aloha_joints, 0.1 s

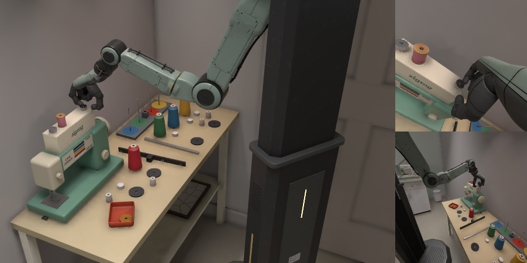R joints -42 16 94 -4 -74 6, 527 414 292, 0 0 -100, 81 59 0, 19, tips 22 31 128, 23 84 131, 8 52 89, -13 48 80. Torso joints 841. Base. Camera -919 764 1102, 74 -41 -54, -48 -88 0
[-0.736, 0.288, 1.646, -0.063, -1.289, 0.100, 0.16, 0.022, 0.031, 0.128, 0.023, 0.084, 0.131, 0.008, 0.052, 0.089, -0.013, 0.048, 0.080, 0.841, 0.000, 0.000, 0.000]

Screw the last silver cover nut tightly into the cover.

[-0.720, 0.284, 1.649, -0.054, -1.288, 0.085, 0.15, 0.023, 0.031, 0.128, 0.023, 0.080, 0.130, 0.008, 0.052, 0.089, -0.013, 0.048, 0.080, 0.841, 0.000, 0.000, 0.000]
